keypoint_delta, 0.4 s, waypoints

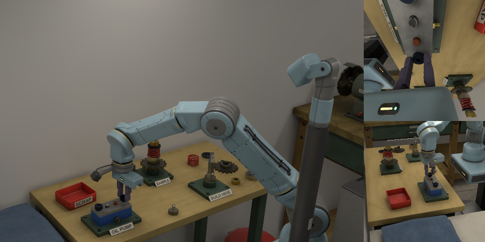R -136 945 1571, -1 100 -1, -72 0 69, 23. Base. Camera 1029, 2 40 92, 100 -6 0

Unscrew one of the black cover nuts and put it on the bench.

R498499488489500537512499469
